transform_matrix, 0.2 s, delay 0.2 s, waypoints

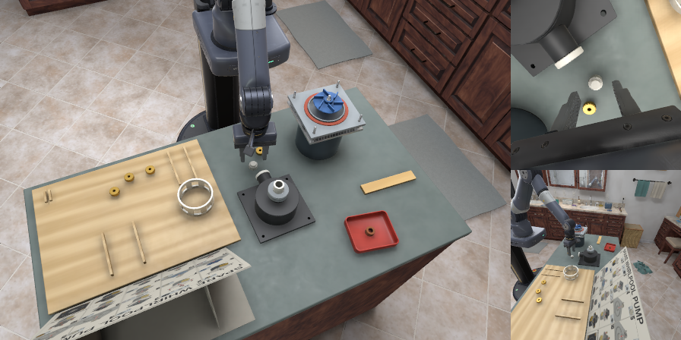R 530 -90 907, 0 0 -100, -20 -98 0, 51. Base. Camera 1114 -317 1782, -51 21 -83, 33 94 3
matrix: 0.980 -0.198 0.003 0.530 -0.198 -0.980 0.001 -0.090 0.003 -0.002 -1.000 0.907; gripper: 0.051
base: 0.000 0.000 0.000

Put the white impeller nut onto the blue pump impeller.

matrix: 0.983 -0.183 0.003 0.529 -0.183 -0.983 -0.002 -0.090 0.003 0.001 -1.000 0.896; gripper: 0.042
base: 0.000 0.000 0.001
